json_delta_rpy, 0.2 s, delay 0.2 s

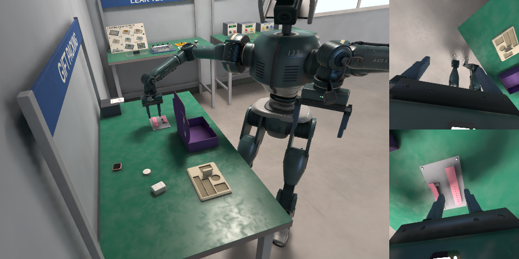R 253 -609 55, -1 0 -100, 77 -64 -1, 47. L 455 230 319, 0 0 -100, 0 -100 0, 110. Base. Camera 1157 286 718, -70 -49 -53, -54 84 -6

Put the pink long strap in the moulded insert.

{"right": {"position": {"x": -0.1, "y": 0.2, "z": -5.3}, "rotation": {"roll": -0.5, "pitch": 0.1, "yaw": 0.0}, "grip": 0.38}}
